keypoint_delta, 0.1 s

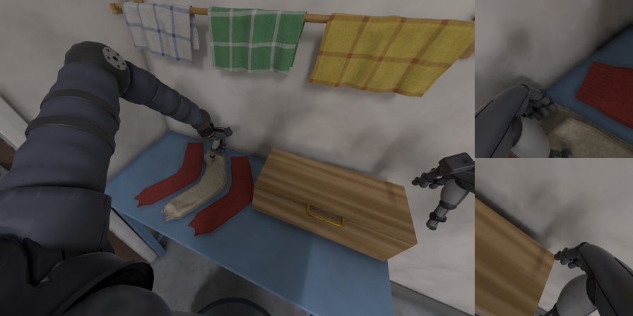R 425 355 217, 0 100 0, 42 0 91, 96, tips 15 -12 123, 21 106 124, 4 106 125, -13 107 122, -28 104 102. L -88 553 575, -9 98 -19, -41 -21 -89, 60, tips 15 -9 124, 21 -84 125, 4 -84 125, -13 -84 122, -28 -87 109. Base. Head 25 45. Camera 588, 0 71 71, 100 0 0

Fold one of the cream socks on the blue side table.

R500500500 L497491496505506507504500508t500500500i500500500m500500500r499501500l500500500 B500500500
